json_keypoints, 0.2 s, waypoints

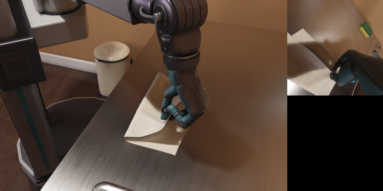R 127 -736 955, -44 26 -86, 60 -63 -49, 0, tips 15 38 122, 20 50 118, 6 36 87, -9 31 78, -18 32 70. Camera -100 -1108 1376, 31 70 -64, 91 -42 -1
{"arm": {"points": [179.6, -767.2, 1058.7, 121.3, -729.7, 960.2, 133.2, -742.3, 950.4], "thumb": [14.8, 38.3, 122.3], "index": [20.0, 49.6, 118.0], "middle": [6.0, 36.3, 87.1], "ring": [-9.0, 31.5, 78.2], "little": [-18.4, 32.0, 70.2]}}

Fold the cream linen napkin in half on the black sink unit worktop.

{"arm": {"points": [176.5, -773.8, 1057.4, 120.6, -733.6, 958.6, 132.4, -746.4, 948.8], "thumb": [16.2, 45.4, 120.2], "index": [19.9, 42.1, 114.5], "middle": [6.0, 36.0, 87.2], "ring": [-9.0, 31.4, 77.6], "little": [-18.0, 32.4, 71.0]}}
